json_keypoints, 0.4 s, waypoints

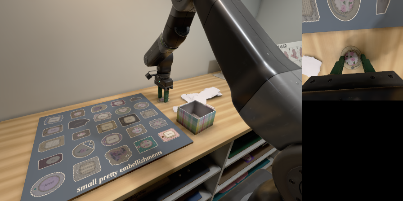R 686 -126 13, 0 0 -100, 100 1 0, 47. Base. Camera 84 272 403, 77 -41 -49, -48 -88 -1
{"arm": {"points": [686.0, -126.6, 132.7, 652.3, -126.9, 12.7, 719.5, -126.0, 12.7]}, "base": [0.0, 0.0, 0.000]}

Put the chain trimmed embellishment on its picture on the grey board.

{"arm": {"points": [686.2, -127.1, 148.0, 653.4, -127.3, 28.0, 718.8, -126.4, 28.0]}}
